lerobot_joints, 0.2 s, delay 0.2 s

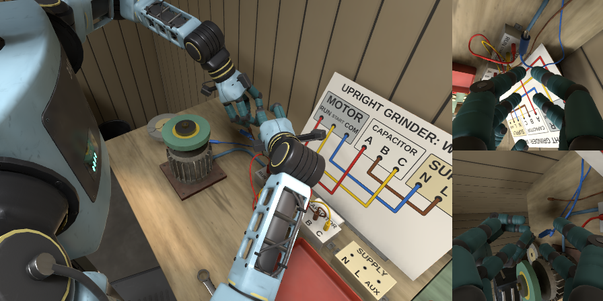R joints 24 15 -38 105 62 -57 137, 464 101 1018, 22 88 -42, 3 -43 -90, 60, tips 19 -39 131, 19 38 132, -19 23 131, -19 -23 131. L joints 76 69 -89 131 62 -56 -67, 454 164 996, 43 -30 -85, 68 72 9, 4, tips 20 11 131, 19 -10 134, -19 -15 131, -19 15 131. Torso joints 764. Base. Camera 216 -342 1453, 22 66 -72, 95 -33 -2
{"right_j1.pos": 23.6, "right_j2.pos": 14.6, "right_j3.pos": -38.4, "right_j4.pos": 105.1, "right_j5.pos": 62.2, "right_j6.pos": -56.7, "right_j7.pos": 137.5, "right_grip.pos": 54, "right_thumb_x.pos": 18.6, "right_thumb_y.pos": -38.6, "right_thumb_z.pos": 130.9, "right_index_x.pos": 18.6, "right_index_y.pos": 37.8, "right_index_z.pos": 131.5, "right_middle_x.pos": -18.6, "right_middle_y.pos": 22.6, "right_middle_z.pos": 131.1, "right_ring_x.pos": -18.6, "right_ring_y.pos": -22.8, "right_ring_z.pos": 131.4, "left_j1.pos": 75.9, "left_j2.pos": 69.4, "left_j3.pos": -89.1, "left_j4.pos": 130.7, "left_j5.pos": 61.5, "left_j6.pos": -56.2, "left_j7.pos": -67.1, "left_grip.pos": 4, "left_thumb_x.pos": 19.8, "left_thumb_y.pos": 11.1, "left_thumb_z.pos": 131.4, "left_index_x.pos": 18.6, "left_index_y.pos": -9.6, "left_index_z.pos": 133.6, "left_middle_x.pos": -18.6, "left_middle_y.pos": -15.5, "left_middle_z.pos": 131.2, "left_ring_x.pos": -18.6, "left_ring_y.pos": 14.6, "left_ring_z.pos": 131.2, "t1.pos": 763.8, "forward.pos": 0.0, "left.pos": 0.0, "turn_left.pos": 0.0}

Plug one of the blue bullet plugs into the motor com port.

{"right_j1.pos": 23.6, "right_j2.pos": 14.7, "right_j3.pos": -38.4, "right_j4.pos": 105.1, "right_j5.pos": 62.2, "right_j6.pos": -56.7, "right_j7.pos": 137.5, "right_grip.pos": 54, "right_thumb_x.pos": 18.6, "right_thumb_y.pos": -38.4, "right_thumb_z.pos": 130.8, "right_index_x.pos": 18.6, "right_index_y.pos": 38.1, "right_index_z.pos": 131.6, "right_middle_x.pos": -18.6, "right_middle_y.pos": 22.6, "right_middle_z.pos": 131.1, "right_ring_x.pos": -18.6, "right_ring_y.pos": -22.8, "right_ring_z.pos": 131.3, "left_j1.pos": 75.9, "left_j2.pos": 69.4, "left_j3.pos": -89.1, "left_j4.pos": 130.7, "left_j5.pos": 61.5, "left_j6.pos": -56.2, "left_j7.pos": -67.1, "left_grip.pos": 0, "left_thumb_x.pos": 18.9, "left_thumb_y.pos": 8.3, "left_thumb_z.pos": 130.7, "left_index_x.pos": 18.6, "left_index_y.pos": -6.0, "left_index_z.pos": 132.1, "left_middle_x.pos": -18.6, "left_middle_y.pos": -43.6, "left_middle_z.pos": 134.0, "left_ring_x.pos": -18.6, "left_ring_y.pos": 43.3, "left_ring_z.pos": 134.1, "t1.pos": 763.8, "forward.pos": -0.1, "left.pos": -0.2, "turn_left.pos": 0.0}
